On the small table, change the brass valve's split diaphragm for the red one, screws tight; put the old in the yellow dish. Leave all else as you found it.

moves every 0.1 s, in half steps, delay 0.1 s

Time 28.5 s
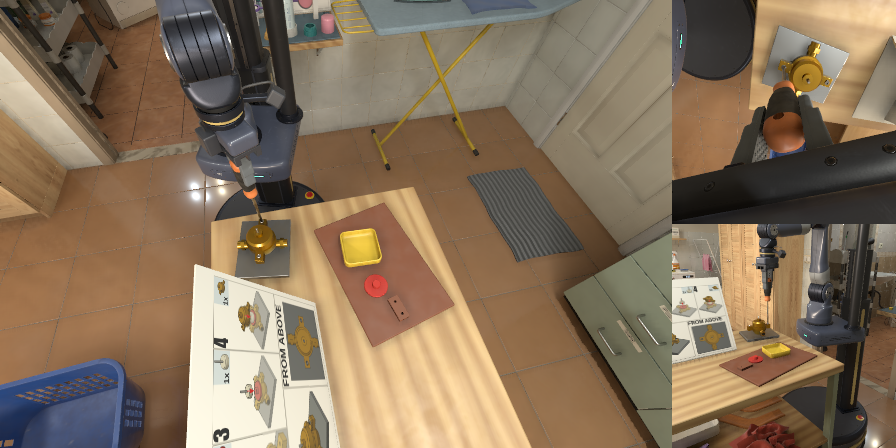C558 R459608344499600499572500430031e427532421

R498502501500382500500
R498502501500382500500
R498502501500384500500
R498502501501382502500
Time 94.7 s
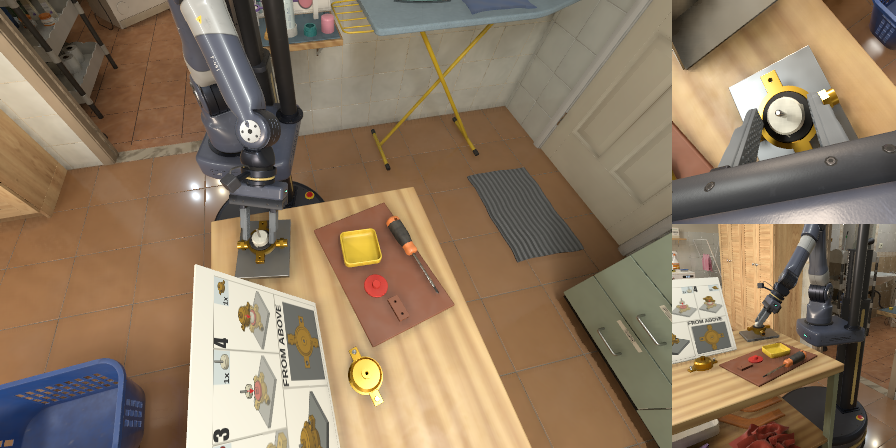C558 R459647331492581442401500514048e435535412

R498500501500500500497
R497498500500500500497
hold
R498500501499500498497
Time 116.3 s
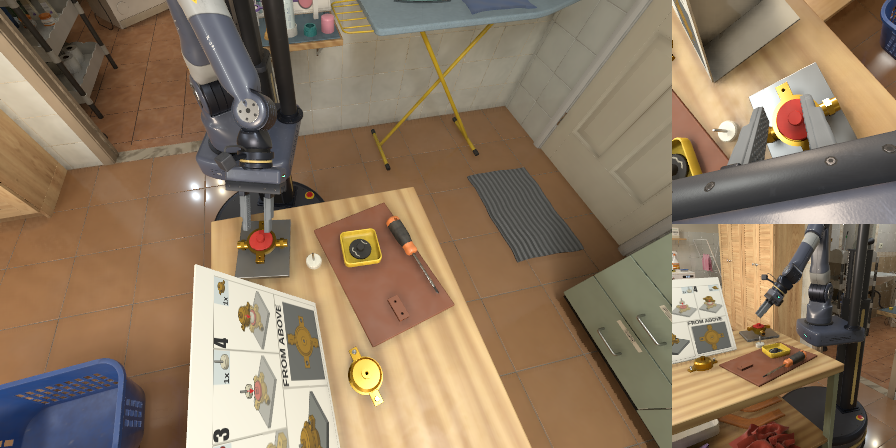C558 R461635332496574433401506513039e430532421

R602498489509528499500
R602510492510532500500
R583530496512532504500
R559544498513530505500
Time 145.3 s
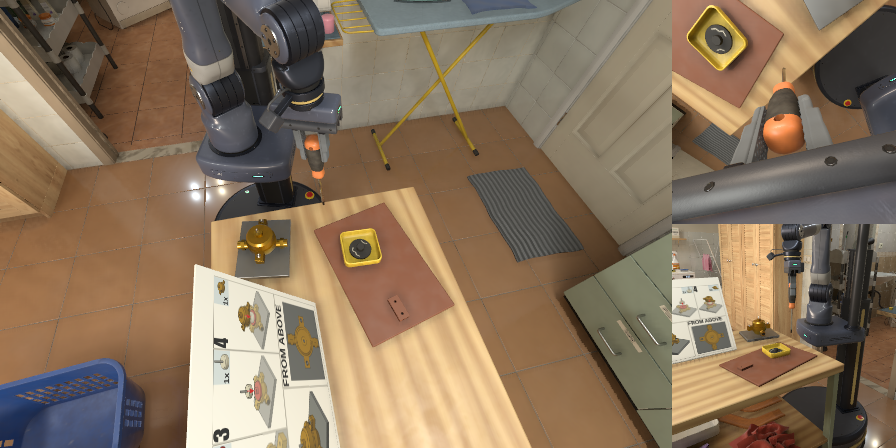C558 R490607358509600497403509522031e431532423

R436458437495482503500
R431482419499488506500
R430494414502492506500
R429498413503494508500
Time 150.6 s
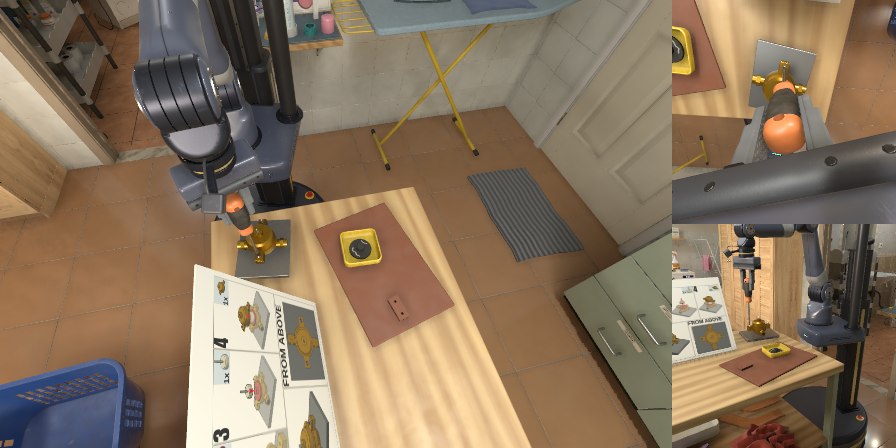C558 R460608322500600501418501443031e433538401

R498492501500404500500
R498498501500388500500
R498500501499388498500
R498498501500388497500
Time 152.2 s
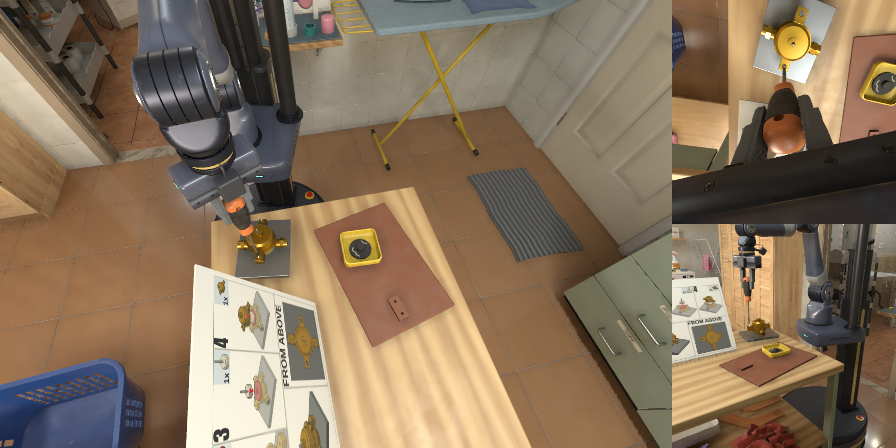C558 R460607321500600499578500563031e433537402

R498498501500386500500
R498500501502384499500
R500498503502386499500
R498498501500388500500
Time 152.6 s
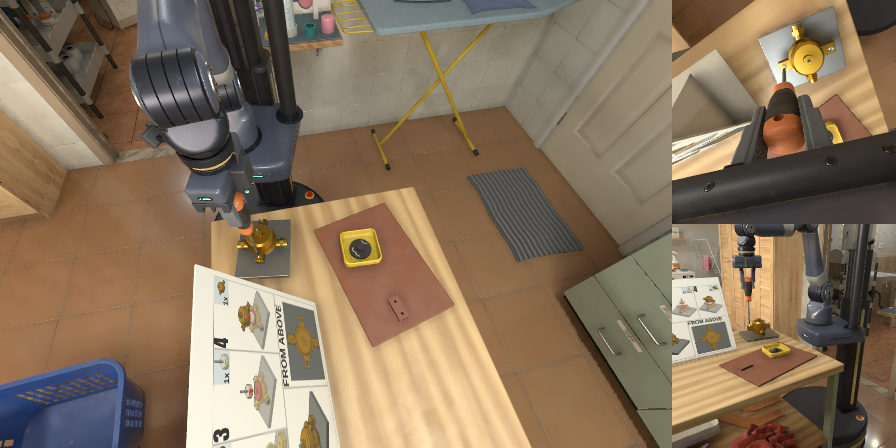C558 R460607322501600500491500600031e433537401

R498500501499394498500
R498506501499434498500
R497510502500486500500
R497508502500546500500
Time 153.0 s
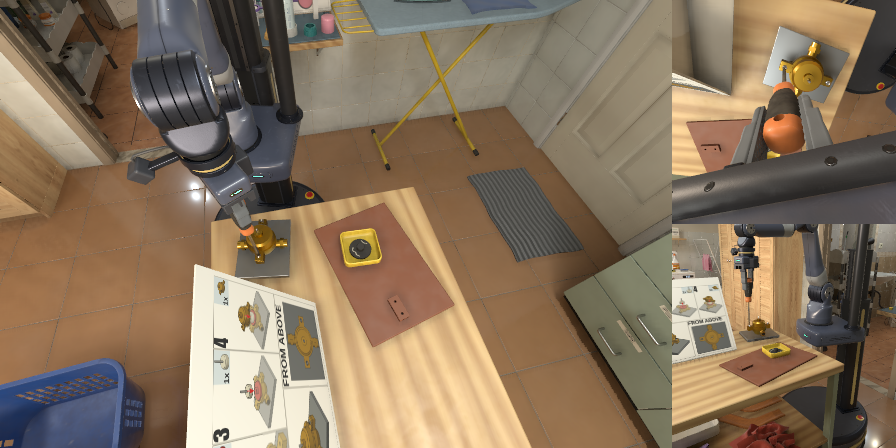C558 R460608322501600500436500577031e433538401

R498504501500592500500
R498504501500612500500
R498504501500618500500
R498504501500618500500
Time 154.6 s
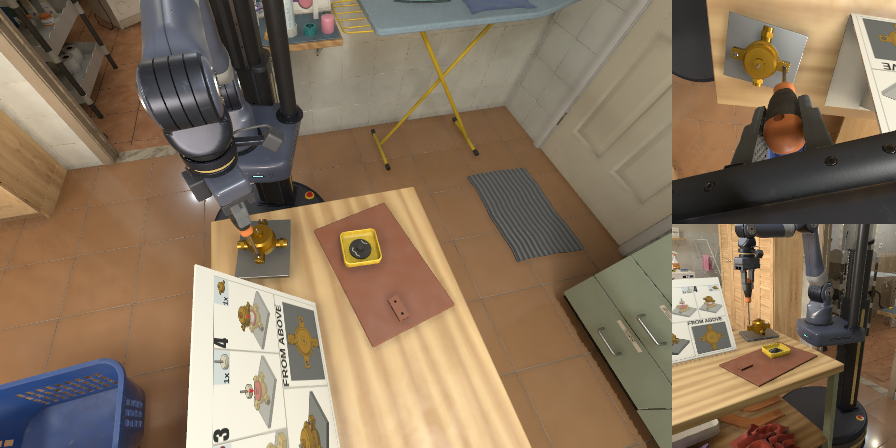C558 R460608322499600500549501413031e433538401

R498504501498618501500
R498504501498616501500
R498504501500616500500
R498504501500618500500
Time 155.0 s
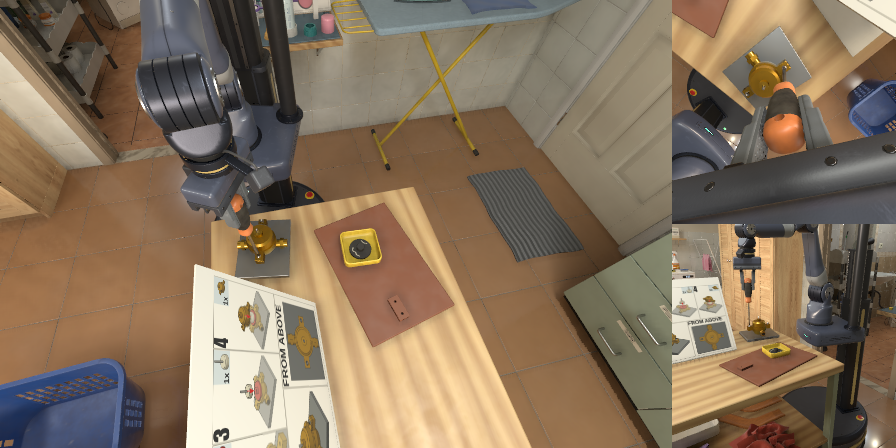C558 R460608322499600501464500407031e433538401

R498504501500610500500
R498504501500570500500
hold
hold
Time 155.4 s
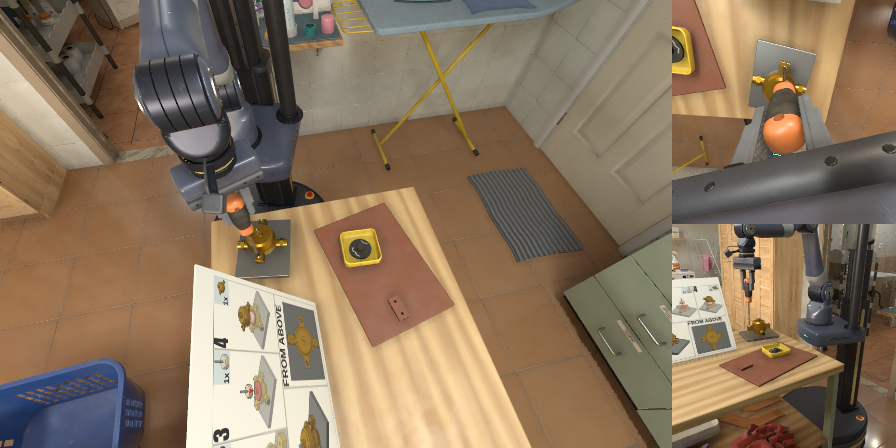C558 R460608322500600501416501446031e433538401

hold
R498496501500496500500
R500490500500482500500
R500490500500444500500
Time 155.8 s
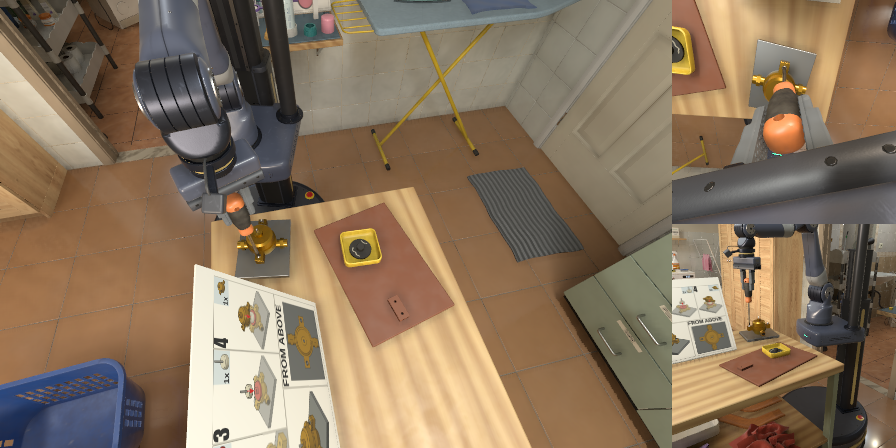C558 R460608322500600501418501443031e433538401

R498494501500406500500
R498498501500390500500
R498498501499388498500
R498498501500386497500
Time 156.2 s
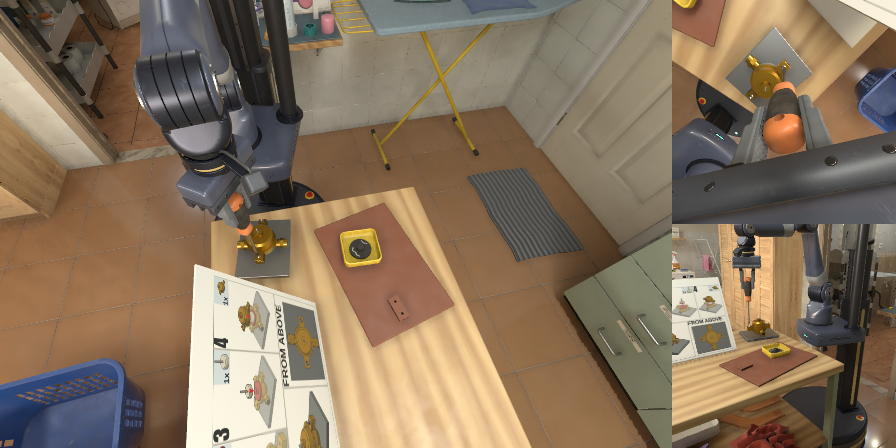C558 R460607321499600501474500403031e433538401

R497498502502386499500
R498498501500386500500
R498498501500386500500
R498498501500386500500
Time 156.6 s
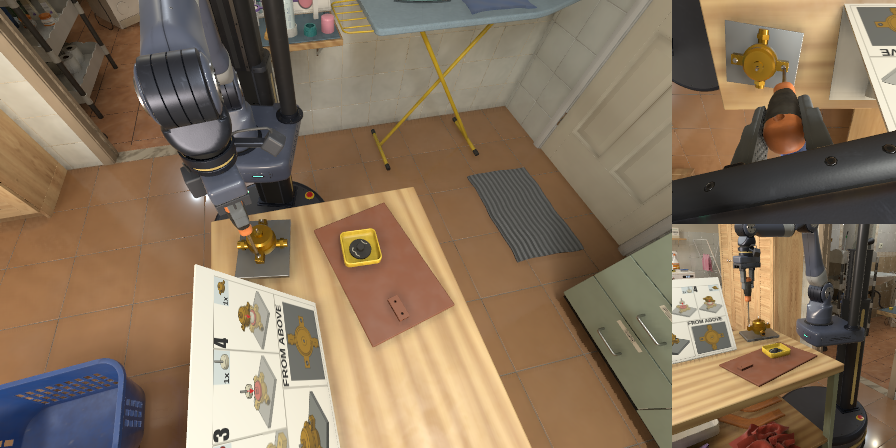C558 R460607321499600500548500412031e433538401

R498498501502386499500
R500498503502386499500
R497500502499386498500
R498498501499386498500
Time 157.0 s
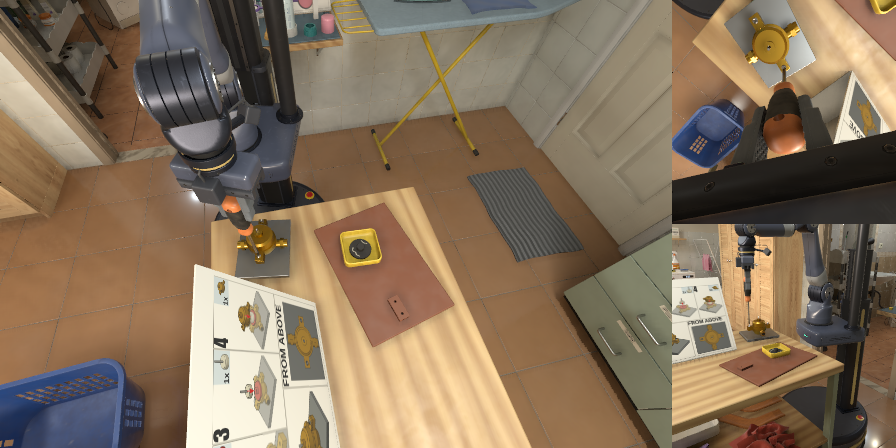C558 R460607321499600500600500491031e433538401

R498498501500386500500
R498500501500386500500
R498500501500386500500
R498498501500386500500
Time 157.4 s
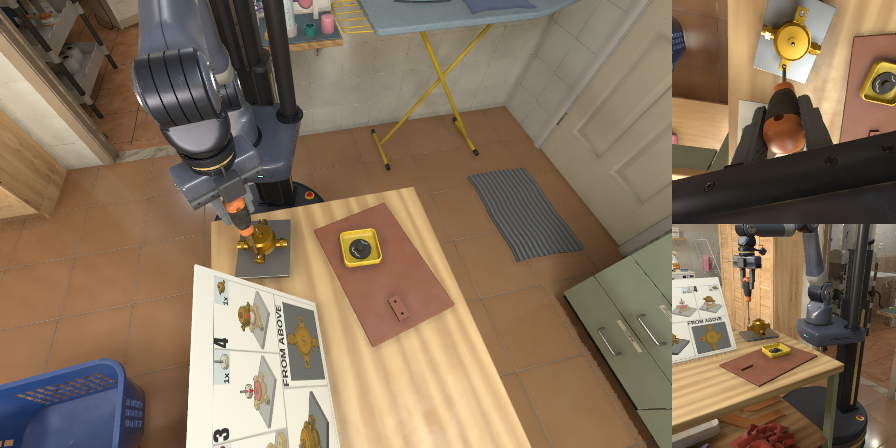C558 R460607321500600499571500570031e433537402

R500498503500386500500
R500498503502386499500
R498498501502386499500
R498498501499386498500
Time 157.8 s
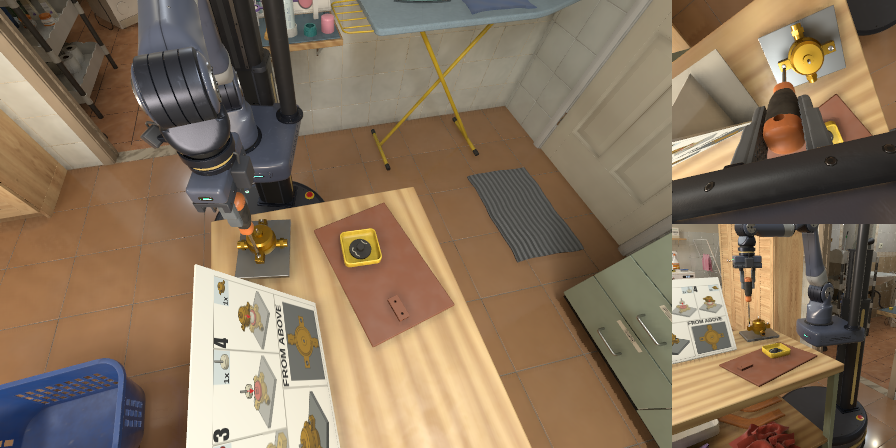C558 R460607322501600500502500600031e433538401

R497500502499394498500
R497504502500434500500
R498510501500484500500
R498508501500546500500
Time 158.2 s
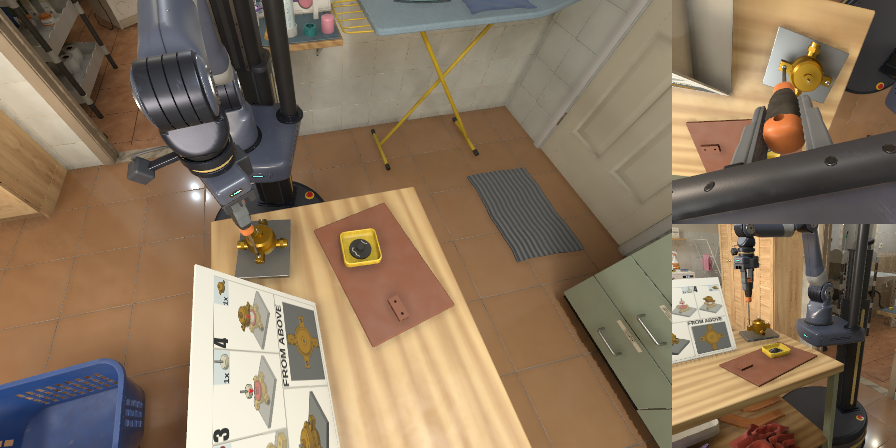C558 R460608322501600500436500577031e433538401

R498504501500594500500
R498504501500612500500
R498504501498616501500
R498504501500618500500
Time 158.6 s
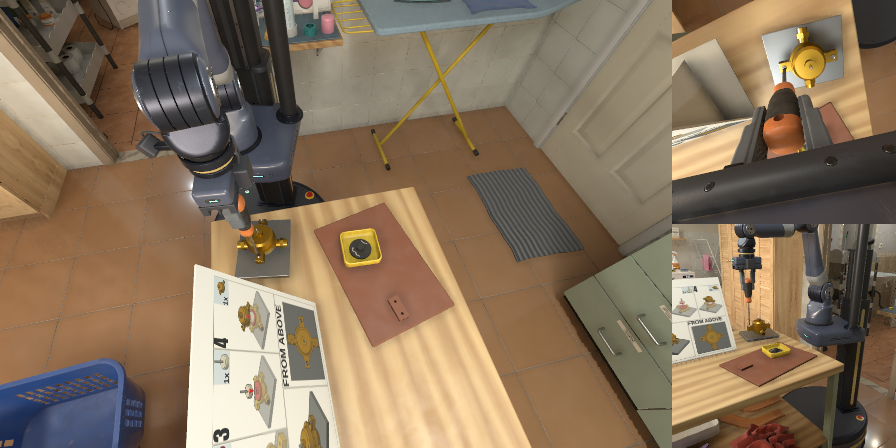C558 R460608322501600500498500600031e433538401

R498504501500618500500
R500504500500616500500
R500504500500616500500
R500504500500618500500
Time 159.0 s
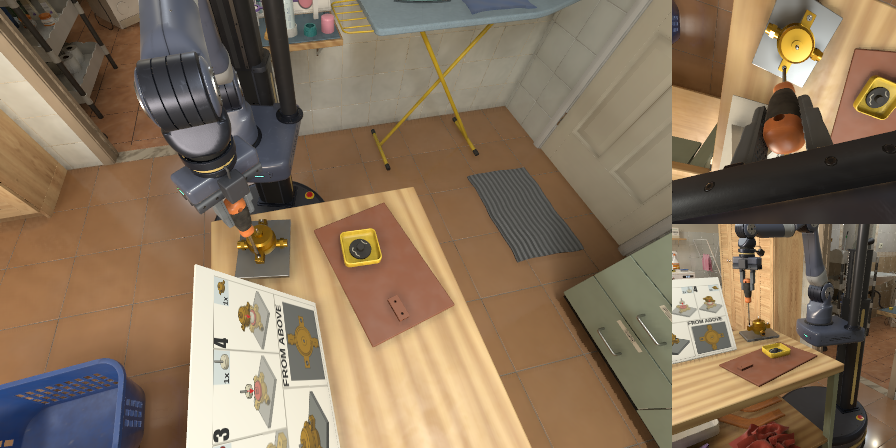C558 R460608322500600499576500565031e433537401

R498504501498618501500
R498504501498616501500
R498504501497616500500
R498504501498618501500
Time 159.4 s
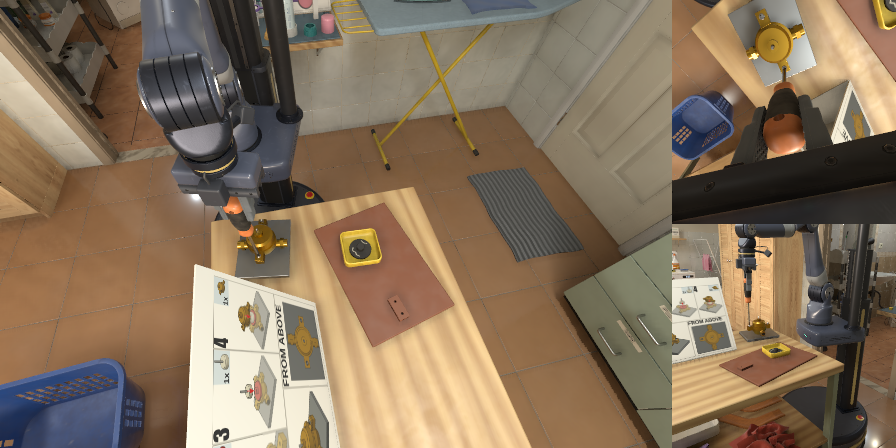C558 R460608322499600500598501482031e433538401

R500504500500618500500
R497504500500616500500
R498504501498616501500
R498504501498618501500
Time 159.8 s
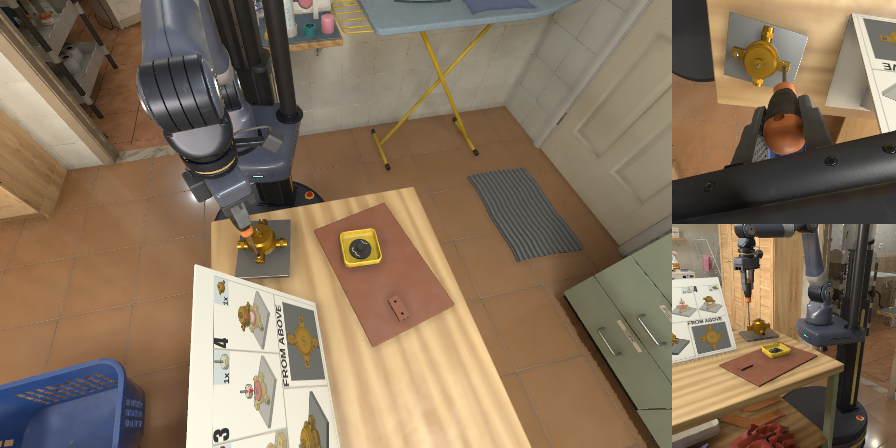C558 R460609322499600501549501413031e433538401

R498504501498618501500
R498504501498616501500
R498504501498618501500
R498504501498616501500
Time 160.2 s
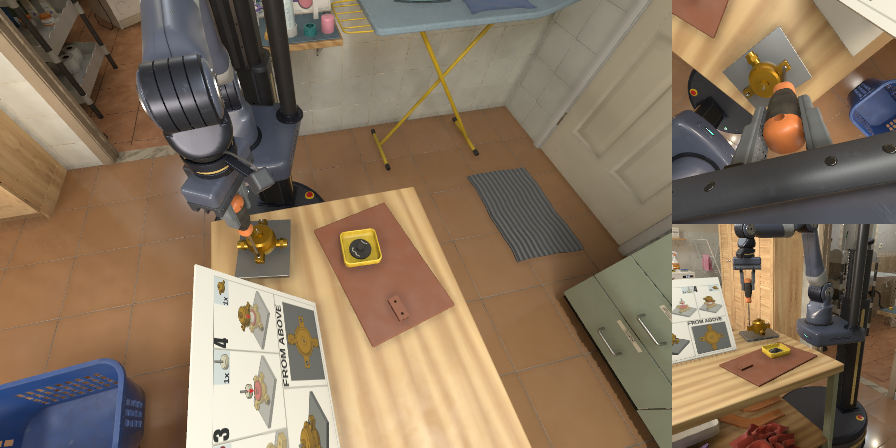C558 R460609322499600501464501407031e434538400

R498504501498610501500
R498504501500570500500
R497504500500526500500
hold
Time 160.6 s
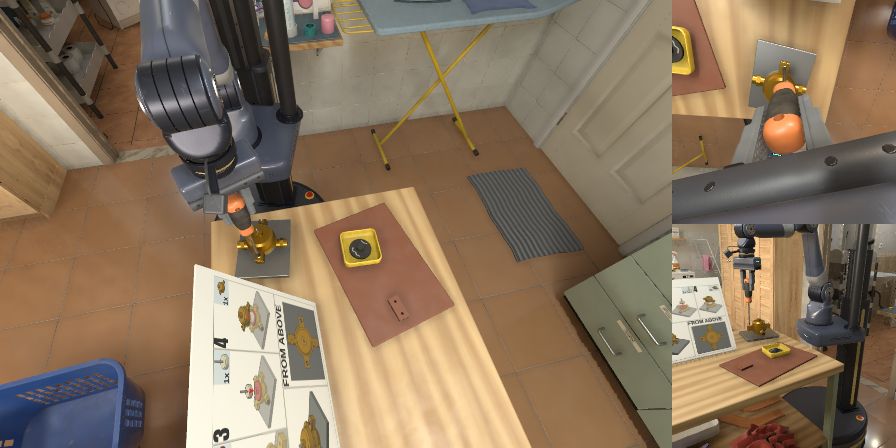C558 R460609322500600501416500446031e433538400

hold
R498496501500494500500
R498490501500482500500
R498490501500444500500
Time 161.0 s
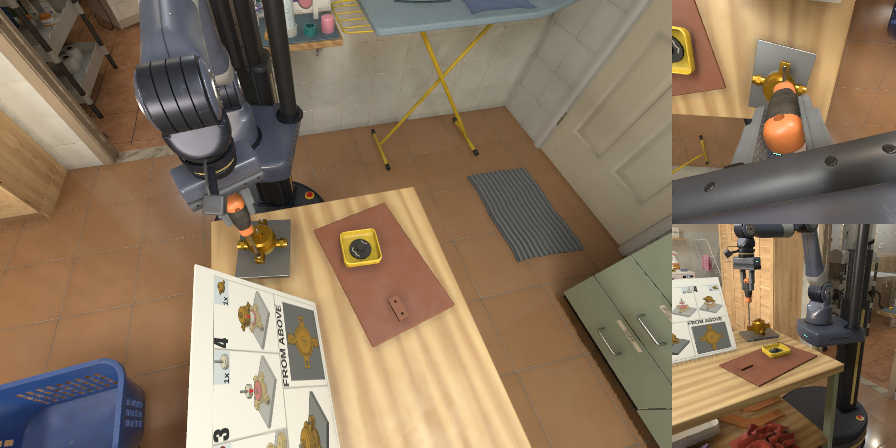C558 R460608322500600501418501443031e433538400

R498494501499406498500
R498496501499390498500
R498498501499388498500
R498498501500386500500
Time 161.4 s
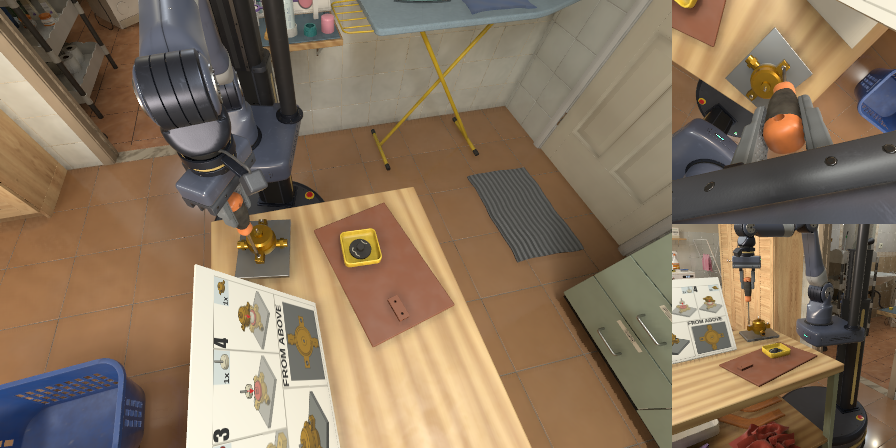C558 R460607322499600501464500407031e433538401

R498498501500386500500
R500498503502386499500
R500500503502388499500
R498500501500386500500
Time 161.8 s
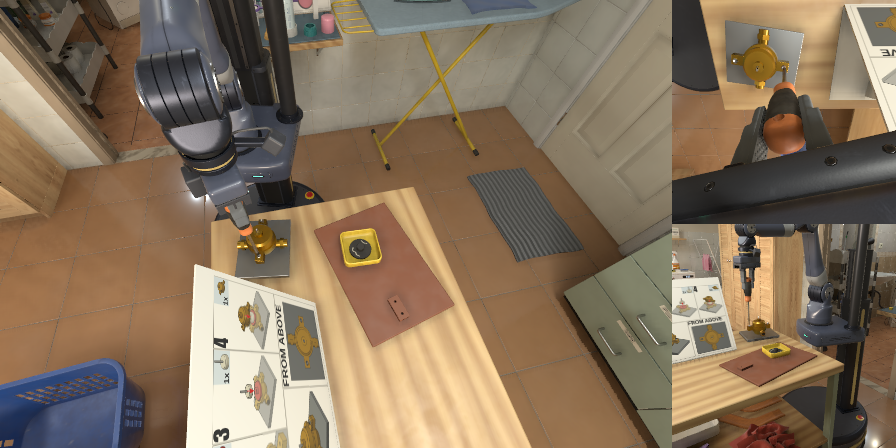C558 R460607322499600500548500412031e433538401

R497498502500386500500
R498498501500386500500
R498498501502386499500
R498498501502384499500
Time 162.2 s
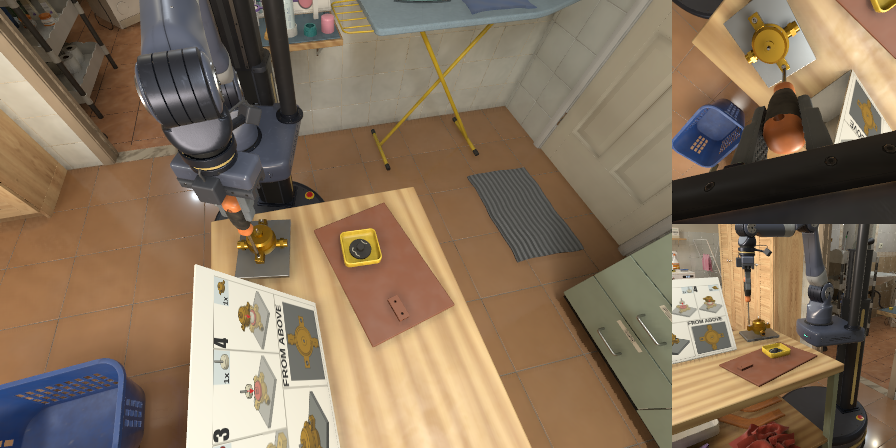C558 R460607322499600499598501479031e433537401

R498498501499386498500
R498498501499388498500
R498498501500386500500
R498500501500384500500
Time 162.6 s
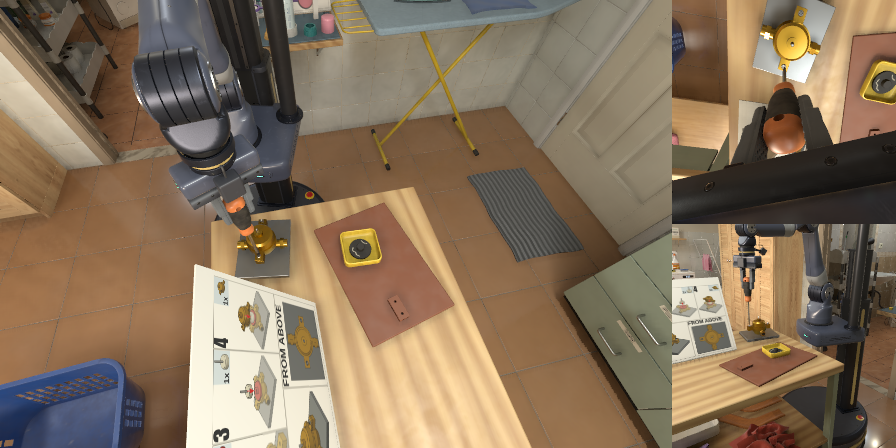C558 R460607322500600499571500570031e433537402

R498500501500386500500
R498498501500388500500
R500498503500386500500
R498498504502386499500
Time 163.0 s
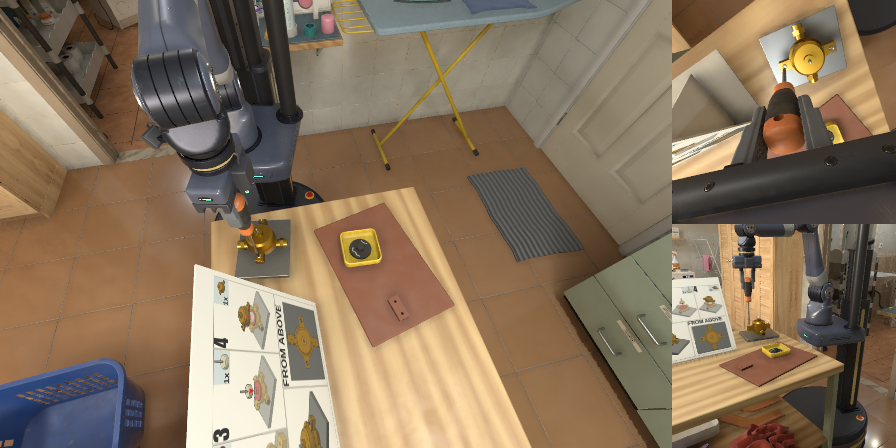C558 R460607321500600500503500600031e433538401

R497500502502394499500
R498506501499434498500
R498510501499486498500
R498506501500546500500
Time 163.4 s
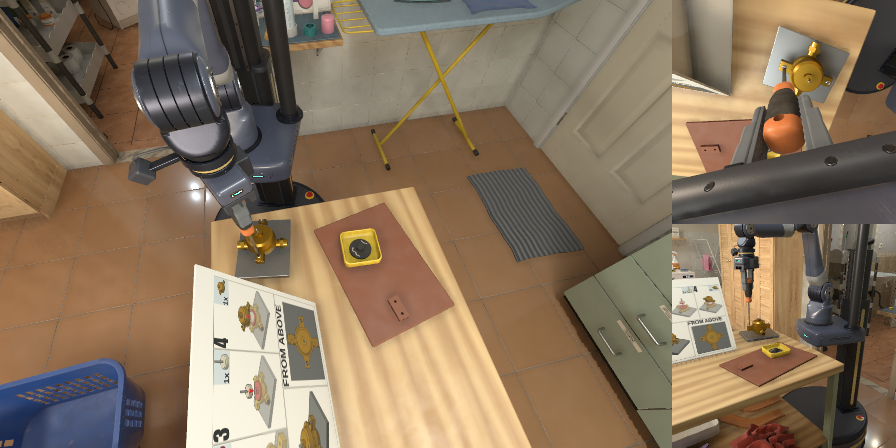C558 R460608322501600500437500577031e433538401

R498504501500592500500
R498504501500612500500
R498504501500616500500
R498504501500616500500
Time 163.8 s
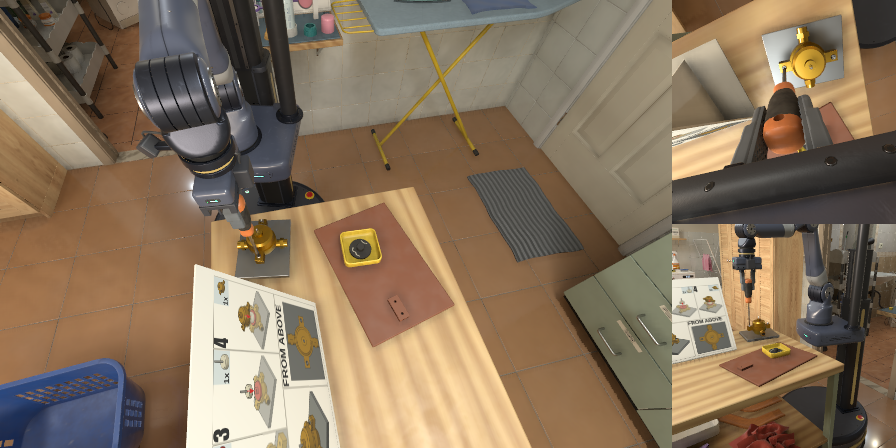C558 R460609322501600500498500600031e433538401

R500504500500618500500
R500504500500618500500
R498504501500616500500
R498504501499616498500
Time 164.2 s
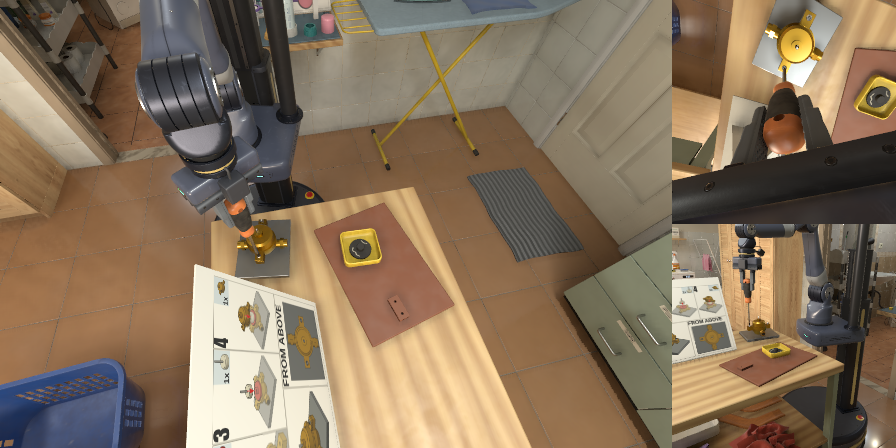C558 R460609322500600500569500572031e433538401

R498504501498616501500
R500504500500618500500
R498504501500616500500
R498504501497616500500
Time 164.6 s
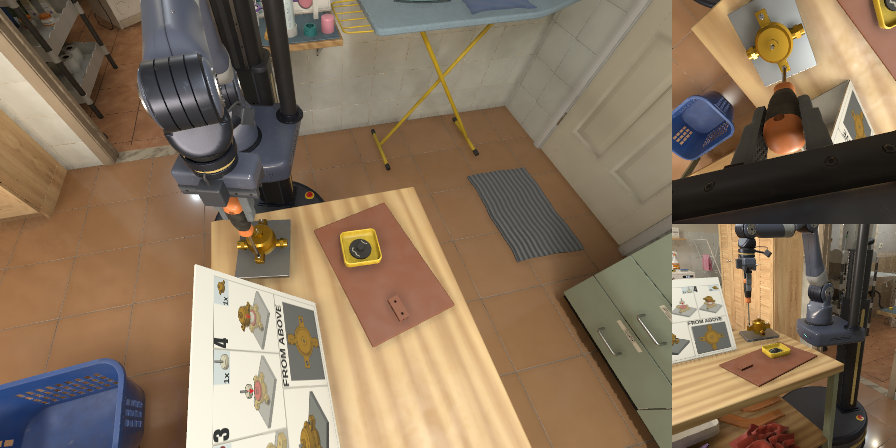C558 R460609322499600500598501482031e433538401

R498504501498618501500
R500504500500618500500
R500504500500618500500
R498504501498616501500
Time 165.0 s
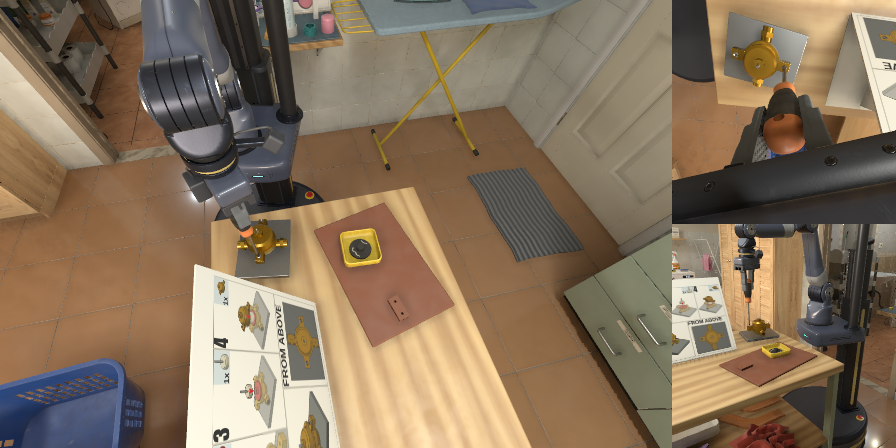C558 R460609322499600501549501413031e434538401

R498504501497618500500
R498504501497616500500
R498504501498616501500
R500504500498618501500
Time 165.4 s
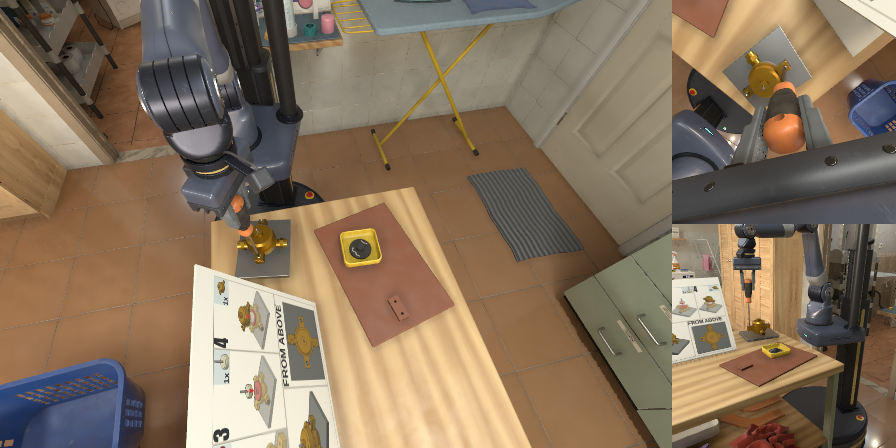C558 R460609322499600501464500407031e433538401

R498504501500612500500
R497504500500568500500
R498504501500524500500
hold
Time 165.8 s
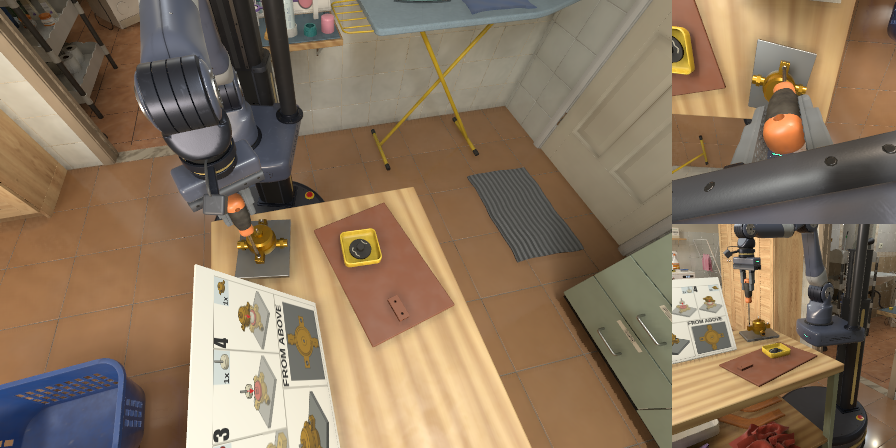C558 R460609322500600501416501446031e433538400

hold
R498496501500494500500
R498490501500482500500
R498490501499446498500
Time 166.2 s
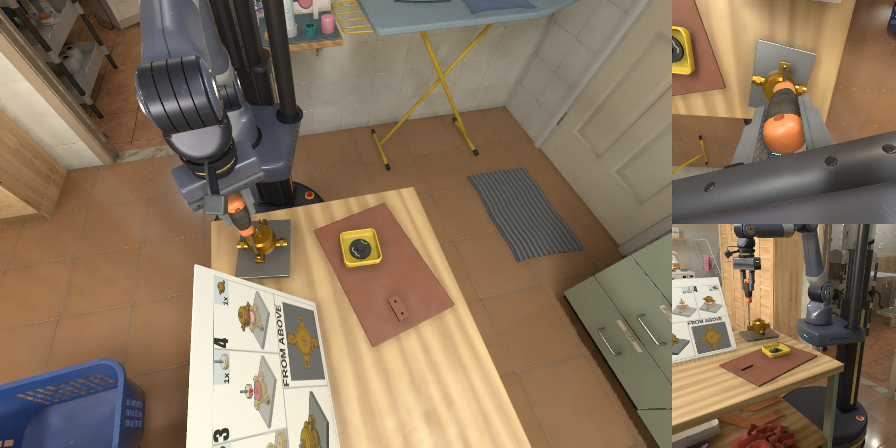C558 R460608322500600501418500443031e433538400

R498494501499406498500
R498496501500390500500
R498498501500386500500
R498498501502386499500
